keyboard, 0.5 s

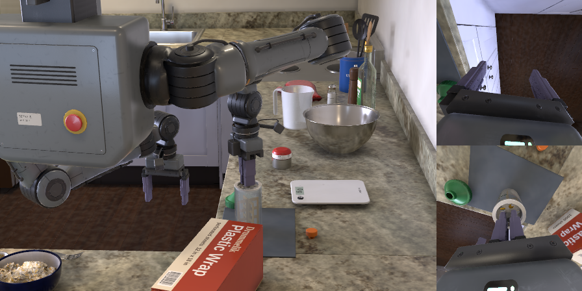R 57 713 1753, 2 100 0, 42 -1 -91, 10. L -163 793 1834, 0 100 0, -97 0 26, 94. Camera 861, -1 33 94, 100 3 0

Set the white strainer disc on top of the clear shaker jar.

R> f3 z14
